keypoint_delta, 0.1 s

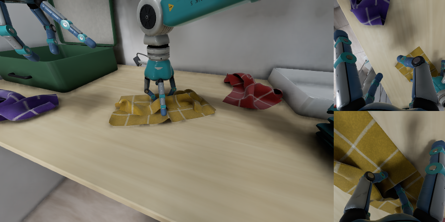R -22 201 348, 0 100 1, 99 0 15, 21, tips 0 -14 123, 97 0 108, 0 20 123, -93 0 112. L -249 44 267, 0 100 0, -15 0 99, 49, tips 0 31 123, 96 0 109, 0 -31 123, -95 0 109. Base. Head 2 36. Camera 1014, 0 59 81, 100 0 0

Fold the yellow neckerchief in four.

R500504500509500500494500498t500503500i499500500m500496500r497500497 L500500500t500501500i500500499m500499500r498500498
